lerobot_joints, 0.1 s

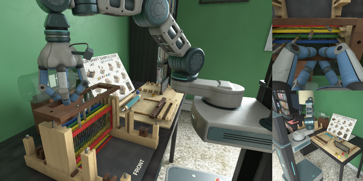R joints 11 -55 41 55 -4 83 12, 569 316 209, -1 1 -100, 81 59 0, 14, tips 0 -17 155, 17 0 156, 0 16 155, -16 0 156. Torso joints 503. Base. Camera 268 679 388, 23 -92 -33, -97 -25 2
{"j1.pos": 10.6, "j2.pos": -54.8, "j3.pos": 41.3, "j4.pos": 55.2, "j5.pos": -4.0, "j6.pos": 83.4, "j7.pos": 12.3, "grip.pos": 9, "thumb_x.pos": 0.0, "thumb_y.pos": -16.8, "thumb_z.pos": 154.9, "index_x.pos": 16.6, "index_y.pos": 0.0, "index_z.pos": 155.8, "middle_x.pos": 0.0, "middle_y.pos": 16.5, "middle_z.pos": 155.5, "ring_x.pos": -16.4, "ring_y.pos": 0.0, "ring_z.pos": 155.5, "t1.pos": 503.0, "forward.pos": 0.0, "left.pos": 0.0, "turn_left.pos": 0.0}

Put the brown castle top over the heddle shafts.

{"j1.pos": 11.0, "j2.pos": -55.3, "j3.pos": 41.6, "j4.pos": 55.9, "j5.pos": -4.1, "j6.pos": 82.4, "j7.pos": 12.4, "grip.pos": 0, "thumb_x.pos": 0.0, "thumb_y.pos": 10.2, "thumb_z.pos": 136.9, "index_x.pos": -26.3, "index_y.pos": -0.5, "index_z.pos": 117.4, "middle_x.pos": 0.0, "middle_y.pos": -24.9, "middle_z.pos": 118.3, "ring_x.pos": 25.6, "ring_y.pos": -1.0, "ring_z.pos": 118.5, "t1.pos": 503.1, "forward.pos": 0.0, "left.pos": 0.0, "turn_left.pos": 0.0}
